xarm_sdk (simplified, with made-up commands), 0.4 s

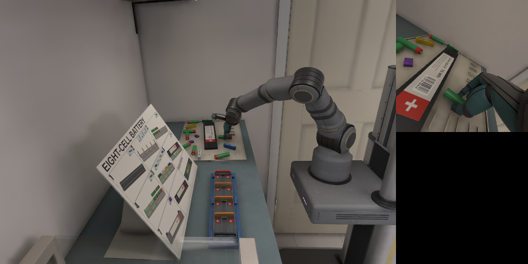R 446 -237 877, 24 -4 -97, -16 -99 0, 7, tips 13 24 105, 13 52 106, 5 36 63. Base. Camera 461 853 1389, 9 -91 -41, -100 -8 -6
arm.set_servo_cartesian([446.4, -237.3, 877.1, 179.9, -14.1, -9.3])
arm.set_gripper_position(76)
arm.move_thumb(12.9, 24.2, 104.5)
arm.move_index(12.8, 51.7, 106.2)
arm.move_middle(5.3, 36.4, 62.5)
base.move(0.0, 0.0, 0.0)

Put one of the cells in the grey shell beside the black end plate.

arm.set_servo_cartesian([445.9, -237.0, 889.9, 179.9, -14.0, -9.3])
arm.set_gripper_position(0)
arm.move_thumb(13.8, 38.7, 100.0)
arm.move_index(15.0, 38.0, 100.9)
arm.move_middle(5.3, 36.5, 58.8)
